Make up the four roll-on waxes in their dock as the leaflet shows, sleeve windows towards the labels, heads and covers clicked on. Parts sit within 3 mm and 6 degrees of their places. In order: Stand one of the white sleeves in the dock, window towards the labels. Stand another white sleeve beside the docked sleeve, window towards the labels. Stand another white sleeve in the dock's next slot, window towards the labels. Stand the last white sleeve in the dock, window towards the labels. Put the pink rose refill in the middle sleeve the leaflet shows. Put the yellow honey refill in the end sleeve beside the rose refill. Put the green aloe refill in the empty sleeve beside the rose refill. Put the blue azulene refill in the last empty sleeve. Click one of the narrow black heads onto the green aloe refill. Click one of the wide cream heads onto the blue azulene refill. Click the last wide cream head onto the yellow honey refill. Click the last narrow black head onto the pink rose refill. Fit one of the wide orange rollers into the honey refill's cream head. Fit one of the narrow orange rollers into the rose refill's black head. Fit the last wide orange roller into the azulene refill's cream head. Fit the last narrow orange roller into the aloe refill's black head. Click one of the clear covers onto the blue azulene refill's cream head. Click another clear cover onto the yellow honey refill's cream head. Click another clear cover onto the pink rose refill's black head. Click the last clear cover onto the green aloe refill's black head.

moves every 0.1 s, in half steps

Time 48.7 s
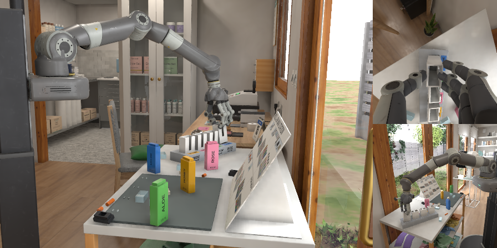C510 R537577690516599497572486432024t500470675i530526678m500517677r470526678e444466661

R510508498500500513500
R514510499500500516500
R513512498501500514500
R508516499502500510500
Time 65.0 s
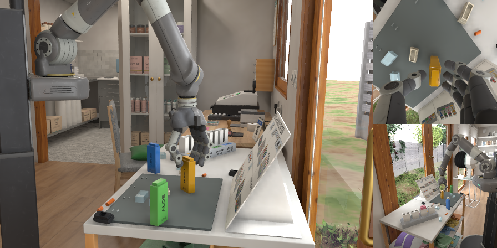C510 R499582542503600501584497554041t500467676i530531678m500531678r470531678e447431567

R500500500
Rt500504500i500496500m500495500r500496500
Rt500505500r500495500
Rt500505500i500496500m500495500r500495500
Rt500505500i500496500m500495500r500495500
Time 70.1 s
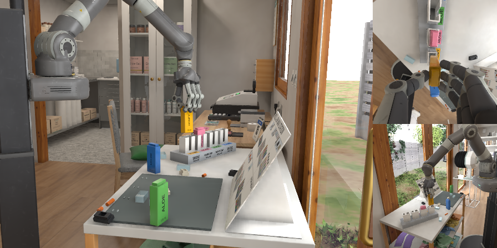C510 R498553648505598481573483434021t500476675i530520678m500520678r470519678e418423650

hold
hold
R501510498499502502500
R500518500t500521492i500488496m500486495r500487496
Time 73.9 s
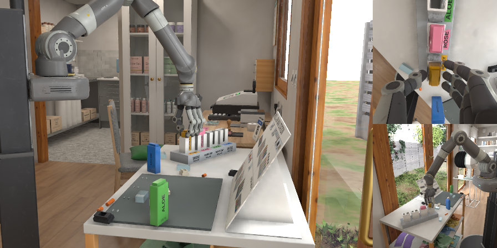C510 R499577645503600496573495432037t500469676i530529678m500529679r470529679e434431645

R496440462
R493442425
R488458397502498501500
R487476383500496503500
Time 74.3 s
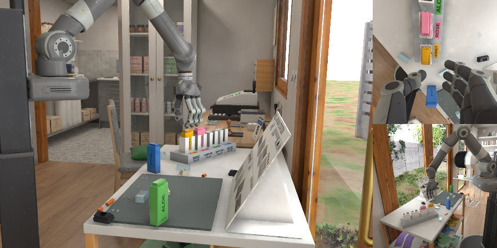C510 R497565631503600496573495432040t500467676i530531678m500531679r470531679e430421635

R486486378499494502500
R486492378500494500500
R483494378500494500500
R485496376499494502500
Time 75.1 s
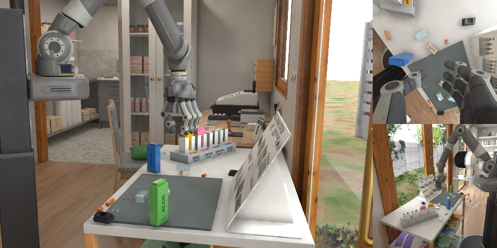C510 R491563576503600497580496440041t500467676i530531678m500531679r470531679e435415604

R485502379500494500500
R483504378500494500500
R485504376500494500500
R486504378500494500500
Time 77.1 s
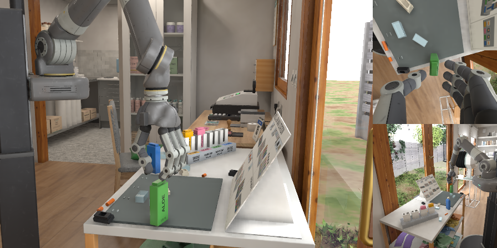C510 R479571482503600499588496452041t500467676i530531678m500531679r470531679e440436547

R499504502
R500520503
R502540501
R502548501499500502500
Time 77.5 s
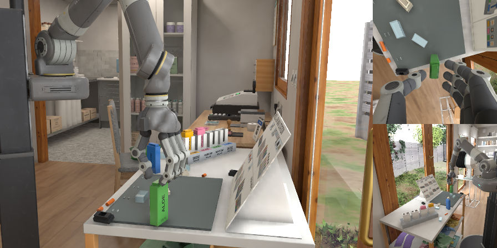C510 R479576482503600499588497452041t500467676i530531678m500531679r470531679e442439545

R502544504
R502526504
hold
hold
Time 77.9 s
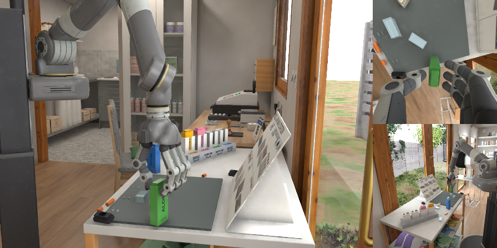C510 R479582482502600498588497452041t500467676i530531678m500531679r470531679e444443544

R500500500t500505500i500496500m500495500r500494500
Ri500495500m500494500
Rt500505500i500495500m500494500r500494500
Rt500505500i500495500m500494499r500493499
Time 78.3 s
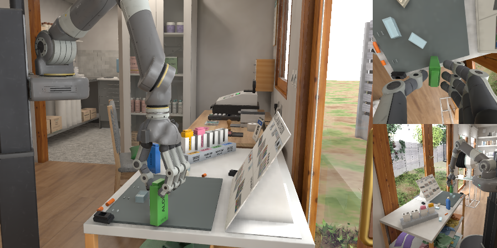C510 R479582482502600498588497452031t500471676i530527678m500526679r470526679e444443544

Rt500505500i500495500m500494499r500494499
Rt500505500i500495500m500494500r500494500
Rt500501500i500495500m500495500r500495500
Ri500495500m500501500r500501500
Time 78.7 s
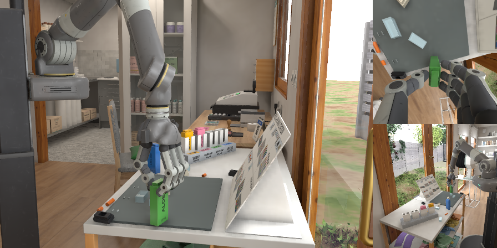C510 R479582482503600498588497452024t500474676i530521678m500521679r470520679e444442544

Ri500495500r500501499
Rt500503499i500499500m500498499r500498499
Rt500511496i500496498m500493498r500493498
Rt500518493i500493497m500489497r500489497
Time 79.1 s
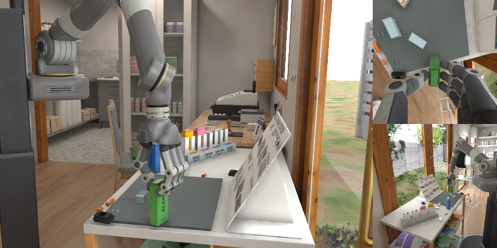C510 R479582482503600498588497452024t500474676i530520678m500521678r470520678e444442544

Rt500518493i500492497
hold
Ri500492497
Rt500518493m500490497
R500498503i500491497
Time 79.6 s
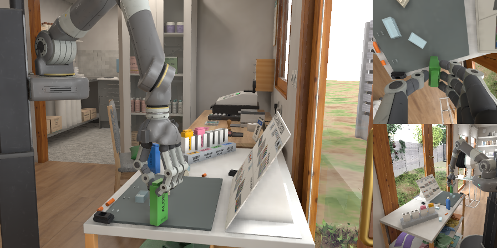C510 R479582482503600498588497452022t500475676i530519678m500520678r470519678e444443544

Rt500519493r500490497
Rm500489497
hold
Rt500520492m500489496
R500488500i500490496m500488496r500489496
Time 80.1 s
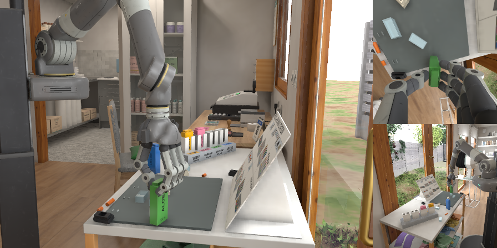C510 R480582483503600498588497452022t500476675i530519678m500520678r470519678e444442544

R500468500t500521492
R500456500
R499454502t500522492r500488496
R498464499t500523491i500489496m500487495
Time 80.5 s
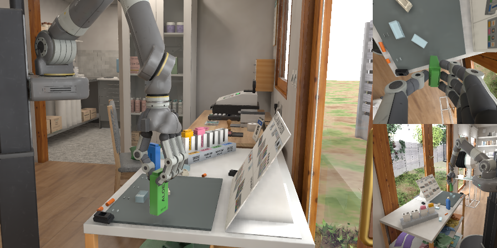C510 R480574483503600498588497452021t500476675i530519678m500520678r470519678e442437547

hold
R500496500
R500500500
hold
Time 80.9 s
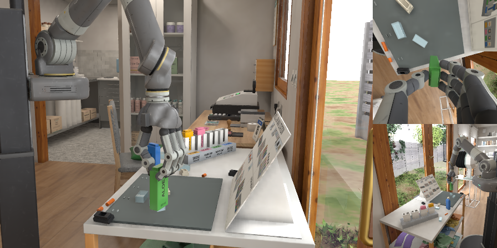C510 R480572483503600498588497452021t500476675i530519678m500520678r470519678e441436547

R501490508
R506472524
R513458553
R521456589
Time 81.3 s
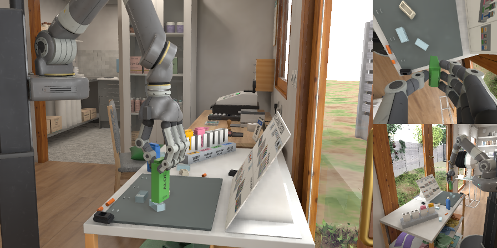C510 R481567488503600498588497452021t500476675i530519678m500520678r470519678e440431552

R526460611497502500500
R528466621497504500500
R528470621497504500500
R528474621497504500500
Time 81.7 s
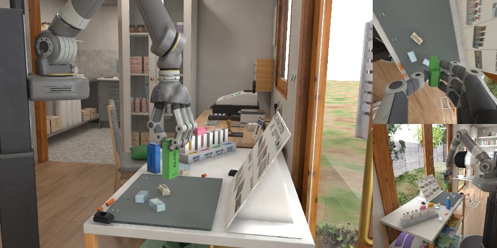C510 R487559514504600495586495450021t500476675i530519678m500520678r470519678e439421570

R529476623497506500500
R531480624497506500500
R528480624497506500500
R529480623497504500500
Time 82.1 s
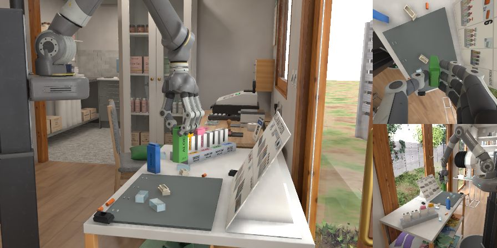C510 R493554541504600493584493446021t500476675i530519678m500520678r470519678e436415589

R529482623497504500500
R528484624497506500500
R529484623497506500500
R529484623497504500500
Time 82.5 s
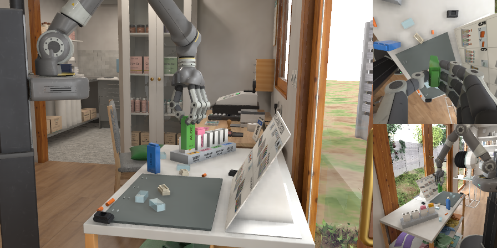C510 R500551568504599490582491443021t500476675i530519678m500520678r470519678e433413605

R529486623497504500500t500522491r500487495
R528486624497504500500
R528486624496504499500
R528488624496506499500
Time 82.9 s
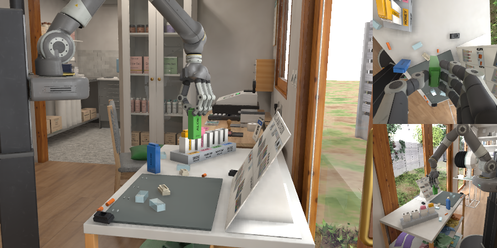C510 R506547595504599487580489441021t500476675i530519678m500520678r470519678e430414620

R529488623497506500500
R531490624498504499500
R529492623497504497500
R527492623496504499500e498536567
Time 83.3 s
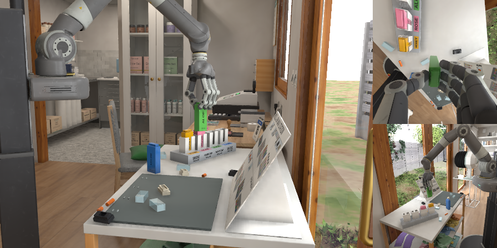C510 R513545622504599484577487438021t500476675i530519678m500520678r470519678e430420634

R528494624497504497500
R531496624497506497500
R529498623
R528504624498504499500
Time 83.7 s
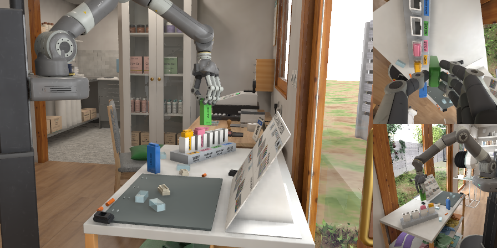C510 R519544650504598481574484435021t500476675i530519678m500520678r470519678e431430647

R528512621
R529522617498502499500
R524530595
R515538560
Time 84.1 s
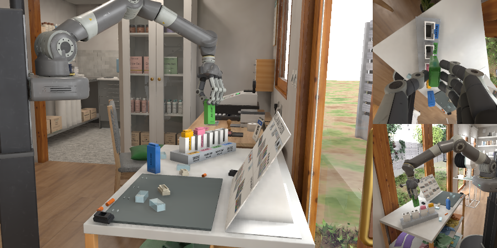C510 R525549675504598479573483434021t500476675i530519678m500520678r470519678e436446657

R506530526
R502512507
hold
R501498498
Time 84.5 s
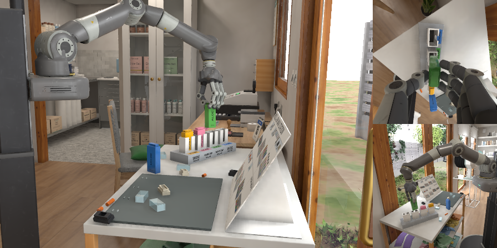C510 R526553679504598479573483434021t500476675i530519678m500520678r470519678e437450659

hold
R501504498
R501512496501500498500
R501516496
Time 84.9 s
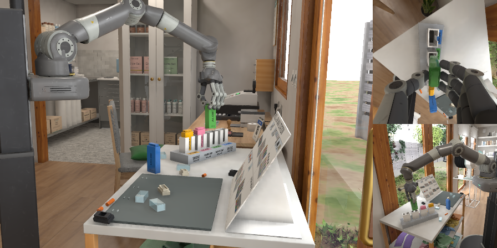C510 R526554678505598480573483434021t500476675i530519678m500520678r470519678e437450659

R501514498
R502512504
R504508511
R503504505506500500500
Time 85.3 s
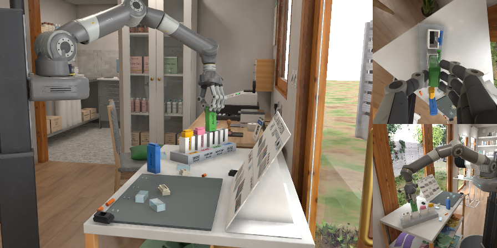C510 R526557679505598480573483434021t500476675i530519678m500520678r470519678e438452659

R502504491513500500500
R501504480520502501500
R501508477521500503500
R501514480517500501500
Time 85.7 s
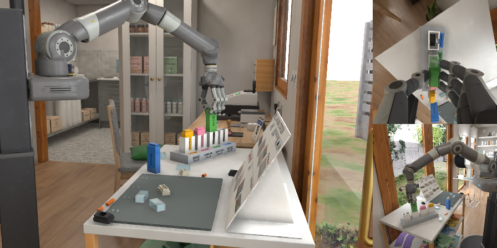C510 R527559676504600492573492432021t500476675i530519678m500520678r470519678e440447654

R500520487
R498534496
R498554499
R501562498
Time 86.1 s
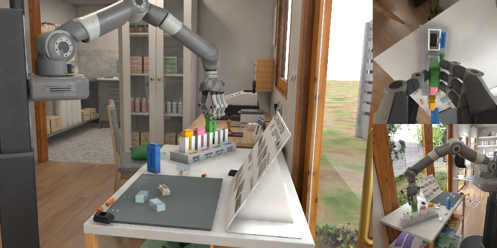C510 R527567675503600496573495432021t500476675i530519678m500520678r470519678e443449652

R501558498t500521492m500486495r500486495
R500548500
R500534500
R500520500
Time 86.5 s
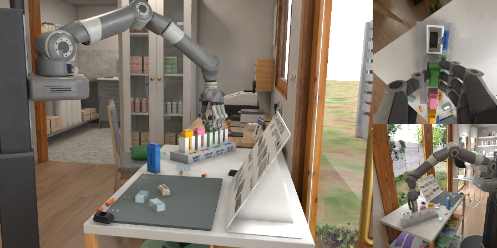C510 R527578675503600496573495432021t500476676i530519678m500520678r470519678e445455654

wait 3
R500502500t500516494i500492497m500489496r500490496
Rt500506498i500497499m500496499r500496499
Rt500499500i500501500m500501500r500501500
Rt500498500i500502500m500502500r500502500
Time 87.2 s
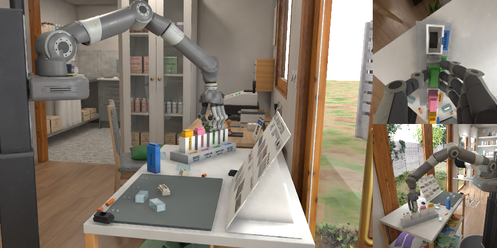C510 R527579675503600496573495432024t500474676i530520678m500521678r470520678e446455654

Rt500497500i500503500m500503500r500503500
Rt500496500i500504500m500504500r500504500
Rt500494500i500508500m500507500r500508500
hold
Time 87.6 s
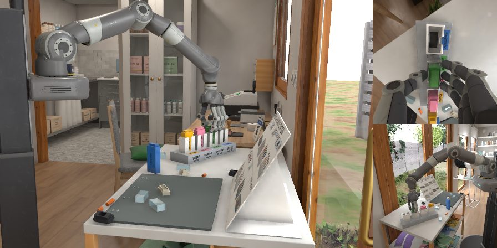C510 R527579675503600496573495432034t500469676i530526678m500526678r470526678e446456654

Rt500498500
hold
Rt500501500
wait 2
R500476500
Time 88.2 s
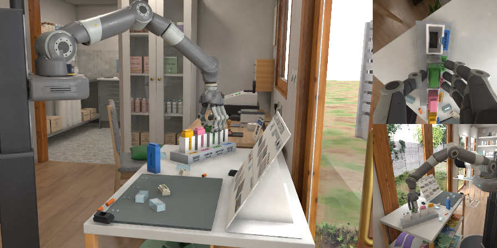C510 R527579675503600496573495432037t500469676i530529678m500529678r470529678e446456654

R495452493t500498500i500502500m500502500r500502500
R473446467500510500500
R447456436502522501500
R431470417502540501500
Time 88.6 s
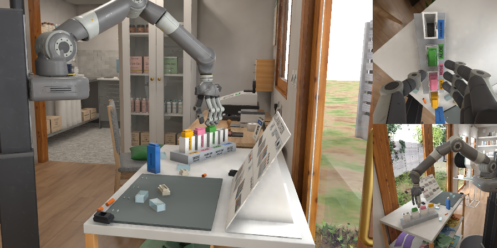C510 R519568665503600496564495423041t500467676i530531678m500531678r470531678e440443651

R425482407502556501500
R422492404502566501500
R420494403502568501500
R420496403500568503500e461460490
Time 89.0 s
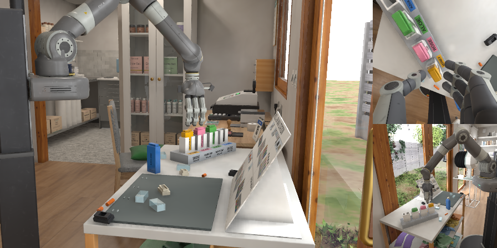C510 R502566644502600497520497402041t500467676i530531678m500531678r470531678e431429647

R420498403499568502500
R422500404499568502500
R420500403499568502500
R421504401499568502500
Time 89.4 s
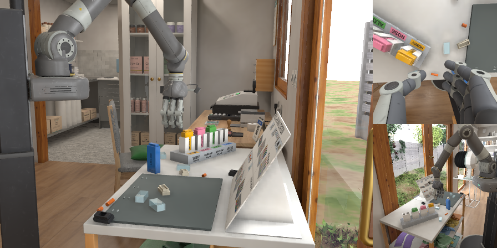C510 R484566623500600497468498405041t500467676i530531678m500531678r470531678e424422643

R422508404499566502500
R425514407499558502500
R429522413499546502500
R448528435499528502500
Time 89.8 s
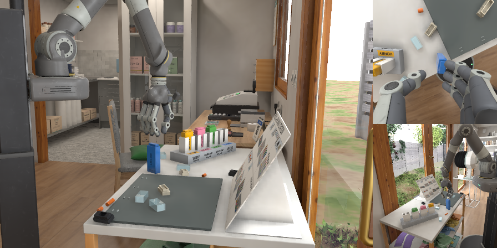C510 R468570603498600498433497426041t500467676i530531678m500531678r470531678e424418637

R469530463499510502500
R485520484499502502500
hold
hold
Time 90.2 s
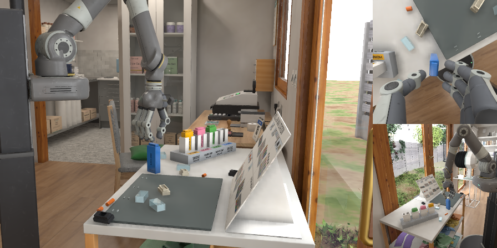C510 R465573600498600498431497427041t500467676i530531678m500531678r470531678e428419634

hold
hold
hold
R501522498
R503542500
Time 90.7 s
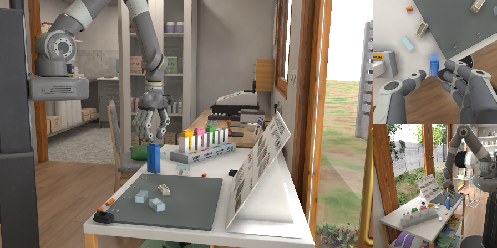C510 R465575600498600497432497427041t500467676i530531678m500531678r470531678e430420634

R504550501
R502544501
R497526500
hold
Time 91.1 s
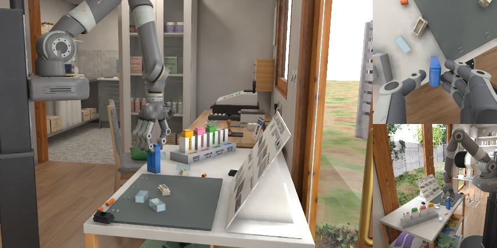C510 R466584600497600497432496427041t500467676i530531678m500531678r470531678e438426633

hold
Rt500504500i500496500m500495500r500496500
Rt500505500i500495500m500494500r500495500
Rr500495500
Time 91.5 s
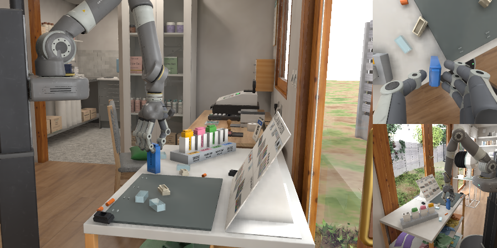C510 R466584600498600497431497427036t500469676i530528678m500528678r470528678e437426632

Rt500505500i500495500m500494500r500495500
Rt500505500i500495500m500494500r500495500
Rt500505500i500495500m500494500r500495500
Rt500505500i500495500m500494500r500495500
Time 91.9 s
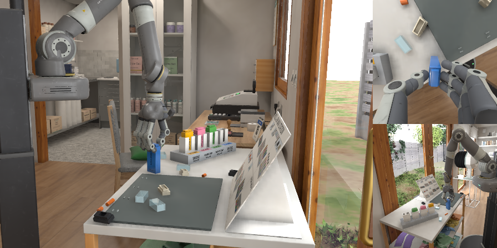C510 R466584600498600497431497427025t500474676i530523678m500522679r470522678e437426632

Rt500499500i500495500m500499499r500495500
Rt500499500i500495500m500500499r500495500
Rt500506498i500499499m500496498r500498499
Rt500516495i500496498m500491498r500496498
